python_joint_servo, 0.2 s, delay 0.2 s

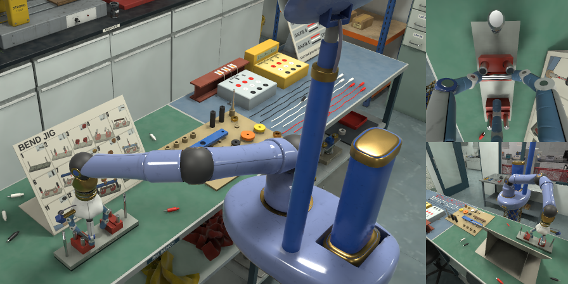R joints -79 73 -62 70 63 71 49, 444 443 56, 1 0 -100, 86 -52 1, 62, tips 0 -36 147, 32 16 147, -39 22 147. Torso joints 594. Base. Camera -541 1114 1218, 51 -64 -58, -75 -66 5
arm.servo_j([-1.379, 1.278, -1.084, 1.214, 1.099, 1.232, 0.860])
arm.gripper.move(0.062)
arm.move_thumb(0.000, -0.036, 0.147)
arm.move_index(0.032, 0.016, 0.147)
arm.move_middle(-0.039, 0.022, 0.147)
torso.move(0.594)
base.move(0.000, 0.000, 0.000)

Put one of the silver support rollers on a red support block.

arm.servo_j([-1.381, 1.280, -1.084, 1.215, 1.098, 1.230, 0.860])
arm.move_index(0.033, 0.017, 0.147)
